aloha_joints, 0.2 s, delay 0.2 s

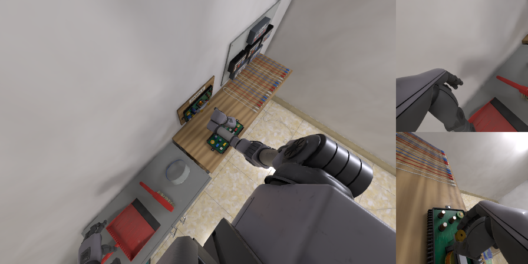R joints 1 15 66 -14 -90 128, 301 -494 899, -1 0 -100, -63 -78 0, 25, tips 14 25 125, 22 64 126, 5 66 126, -12 43 56, -28 40 51. L joints -35 46 131 16 -51 25, 345 373 1115, 6 7 -100, -98 17 -4, 96, tips 15 12 123, 26 -105 124, 5 -106 125, -16 -106 122, -40 -102 103. Torso joints 718. Base. Camera 197 -42 1805, 24 -27 -93, -75 -66 0
[-0.619, 0.802, 2.290, 0.282, -0.889, 0.435, 1.00, 0.015, 0.012, 0.123, 0.026, -0.105, 0.124, 0.005, -0.106, 0.125, -0.016, -0.106, 0.122, -0.040, -0.102, 0.103, 0.023, 0.258, 1.146, -0.250, -1.575, 2.241, 0.26, 0.014, 0.025, 0.125, 0.022, 0.064, 0.126, 0.005, 0.066, 0.126, -0.012, 0.043, 0.056, -0.028, 0.040, 0.051, 0.718, 0.000, 0.000, 0.000]

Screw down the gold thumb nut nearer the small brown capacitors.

[-0.619, 0.801, 2.290, 0.281, -0.888, 0.435, 1.00, 0.015, 0.012, 0.123, 0.026, -0.105, 0.124, 0.005, -0.106, 0.125, -0.016, -0.106, 0.122, -0.040, -0.102, 0.103, -0.290, 0.305, 1.400, -0.412, -0.995, 1.576, 0.32, 0.015, 0.023, 0.125, 0.023, 0.069, 0.126, 0.005, 0.070, 0.126, -0.012, 0.041, 0.065, -0.027, 0.038, 0.058, 0.718, 0.000, 0.000, 0.000]
